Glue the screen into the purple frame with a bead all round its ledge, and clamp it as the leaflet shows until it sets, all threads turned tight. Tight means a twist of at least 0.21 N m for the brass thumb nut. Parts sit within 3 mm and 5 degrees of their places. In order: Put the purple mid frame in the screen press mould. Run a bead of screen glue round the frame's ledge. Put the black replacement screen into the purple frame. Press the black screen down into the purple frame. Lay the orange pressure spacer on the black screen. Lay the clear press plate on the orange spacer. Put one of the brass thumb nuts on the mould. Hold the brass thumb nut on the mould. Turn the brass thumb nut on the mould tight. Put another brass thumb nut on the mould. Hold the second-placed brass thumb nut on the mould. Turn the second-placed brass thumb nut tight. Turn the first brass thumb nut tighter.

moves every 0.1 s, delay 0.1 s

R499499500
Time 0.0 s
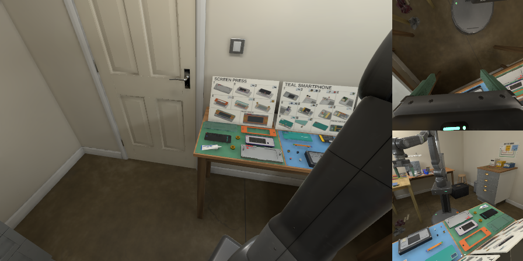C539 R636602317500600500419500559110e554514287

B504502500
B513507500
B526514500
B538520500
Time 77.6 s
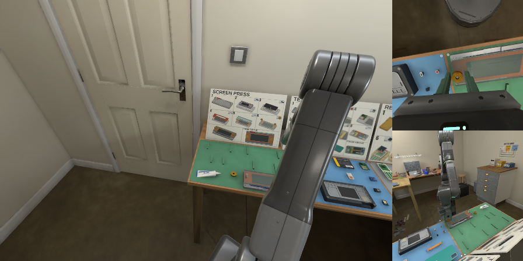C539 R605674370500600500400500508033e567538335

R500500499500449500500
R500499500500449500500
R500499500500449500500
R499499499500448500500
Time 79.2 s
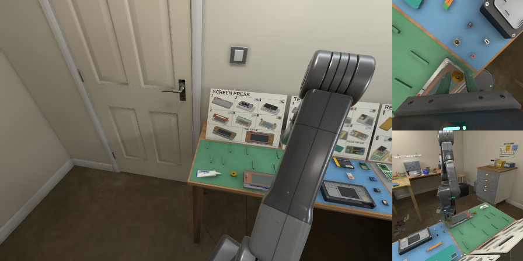C539 R605674370500600500555500416033e567538335

hold
hold
hold
R499499499500504500500
R499499499500522500500
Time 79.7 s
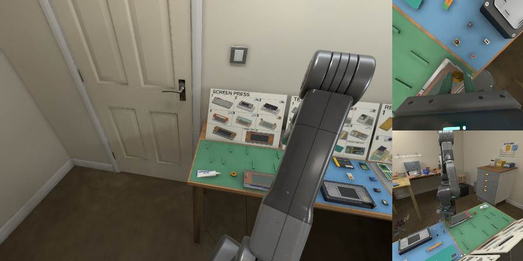C539 R605674370500600500553500415025e567538335

R499499499500541500500
R499499499500550500500
R499499499500551500500
R499499499500551500500
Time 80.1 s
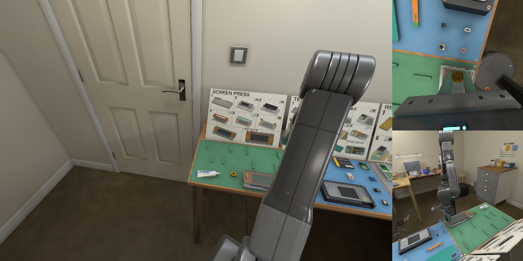C539 R605674370500600500496500400025e567538335

R499499499500551500500
R499499499500552500500
R499499499500552500500
R499499499500551500500
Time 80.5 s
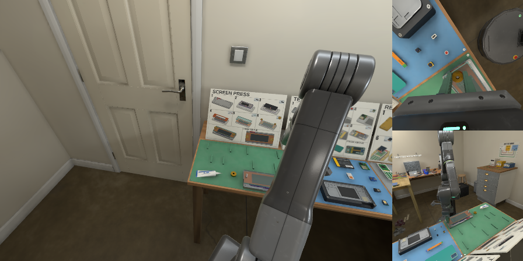C539 R605674370500600500420500440025e567538335

R499499499500551500500
R499499499500551501500
R499499499500551501500
R499499499500552500500
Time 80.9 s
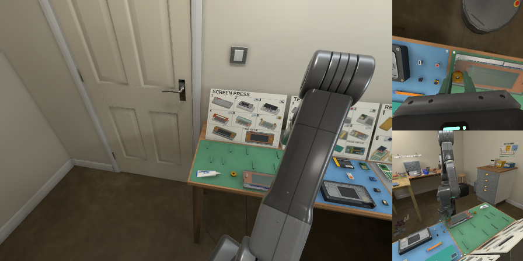C539 R605674370500600500401500513025e567538335

R499499499500552500500
R499499499500551501500
R499499499500551500500
R499499499500552500500
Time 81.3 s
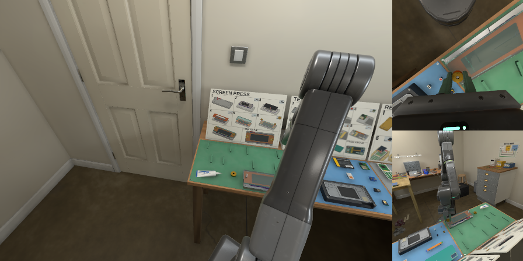C539 R605674370500600500439500579025e567538336

R499499499500552500500
R499499499500551500500
R499499499500551500500
R499499499500552500500
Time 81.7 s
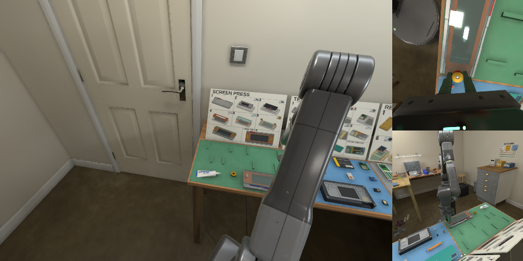C539 R605674370500600500513500599025e567538336

R499499499500552500500
R499499499500551500500
R499499499500551500500
R499500499500552500500
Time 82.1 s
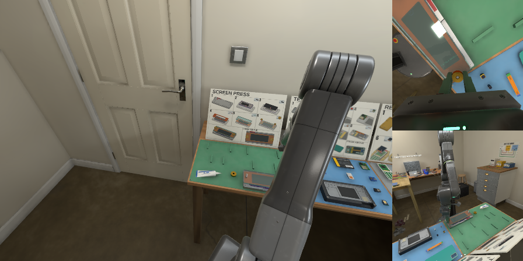C539 R605674370500600500579500561025e567538336

R499500499500552500500
R499500499500551500500
R499500499500548500500
R499499499500530500500
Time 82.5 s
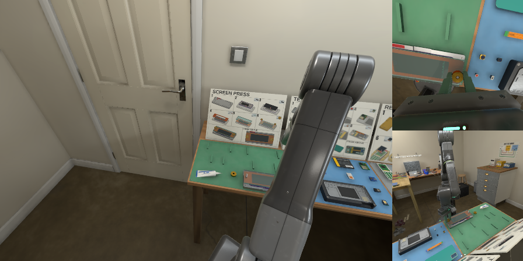C539 R605674370500600500599500489025e567538336

R499499499500510500500
hold
hold
R499499499500500500510
R499499499500500500508
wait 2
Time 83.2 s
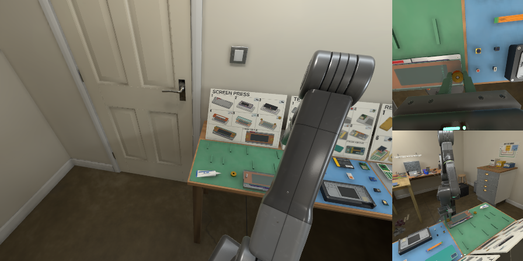C539 R605674370500600500598500479025e567538336

hold
R500500500
R500500500500488500500
R500499499500467500500
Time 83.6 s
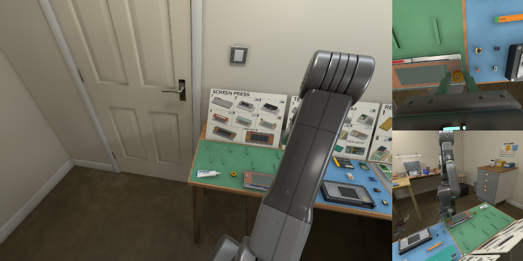C539 R605674370500600500598500482033e567538336

R500499499500454500500
R500499499501450500500
R499500500501449500500
R499500499500448500500
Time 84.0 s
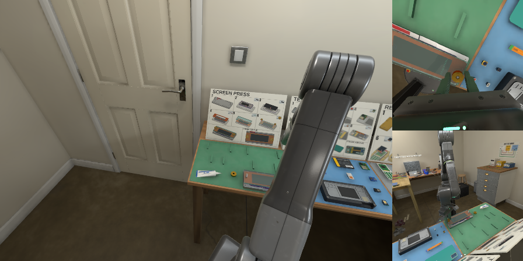C539 R605674370500600500587500549033e567538336

R500499499500448500500
R500499499500449500500
R500499499500449500500
R499500500500448500500
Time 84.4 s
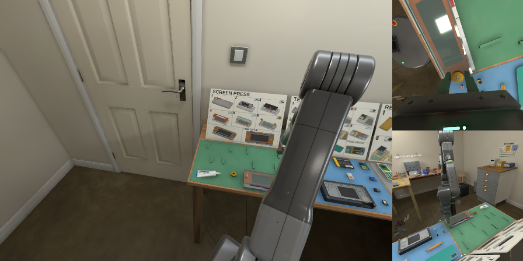C539 R605674370500600500527500596033e567538336

R500499500500449500500
R500499499500449500500
R500499499500449500500
R499500499500449500500
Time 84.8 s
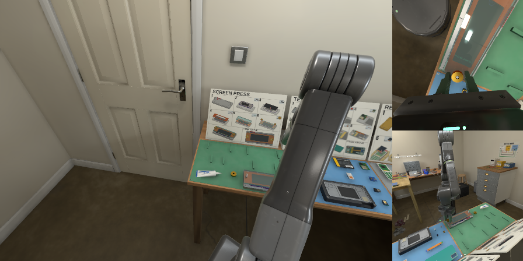C539 R605674370500600500451500587033e567538336

R499500499500448500500
R499499499500448500500
R500499499500449500500
R500499499500449500500
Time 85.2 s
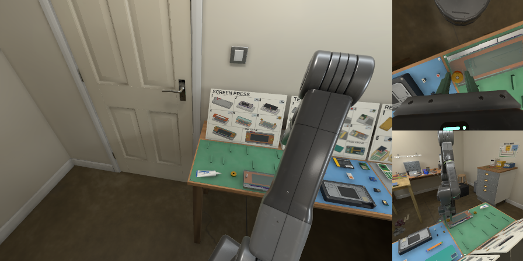C539 R605674370500600500404500527033e567538336

R500500499500449500500
R500499500500449500500
R499499500500449500500
R499499499501448500500
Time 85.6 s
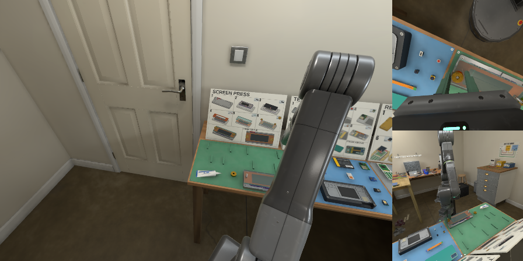C539 R605674370500600500413500451033e567538336

R500500499501448500500
R500500499500449500500
R500499499500449500500
R499499499500449500500
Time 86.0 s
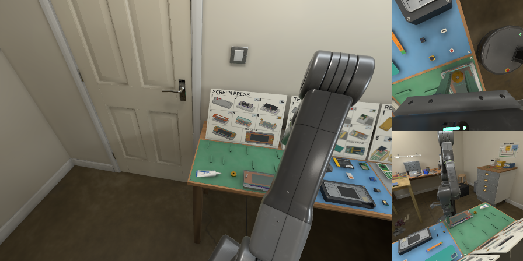C539 R605674370500600500473500404033e567538336

R499499499500449500500
R500500500500448500500
R500500500501460500500
R500499499501482500500
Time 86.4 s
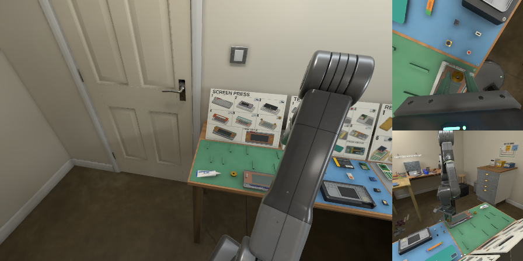C539 R605674370500600500547500412033e567538336

R500499499500496500500
hold
R499499499500500500467
R499499499
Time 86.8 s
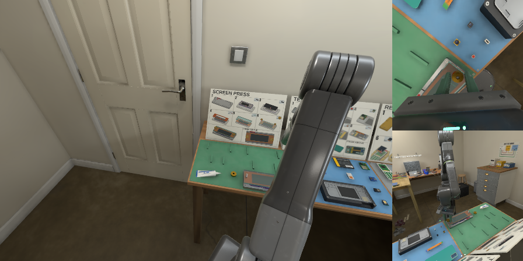C539 R605674370500600500555500416033e567538336

hold
hold
hold
hold
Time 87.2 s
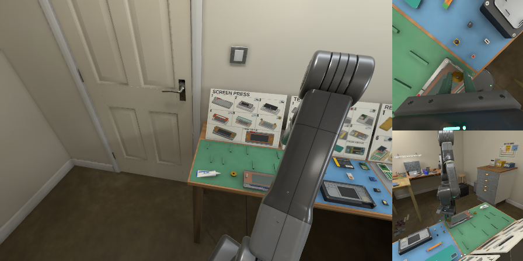C539 R605674370500600500555500416025e567538336

R500499499500512500500
R500499499500533500500
R500500499500547500500
R500500499500550500500
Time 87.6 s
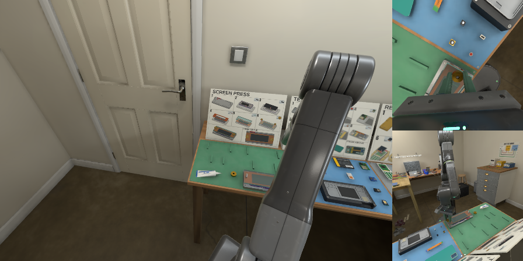C539 R605674370500600500525500403025e568538336

R500500499500551500500
R499500499500552500500
R499500499500551500500
R499500499499551500500
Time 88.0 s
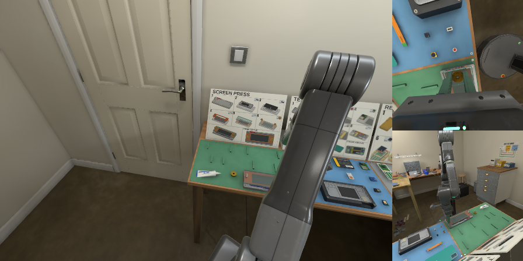C539 R605674370500600500449500414025e567538336

R500500499499552500500
R499500499500552500500
R499500499500551500500
R499500499500551500500
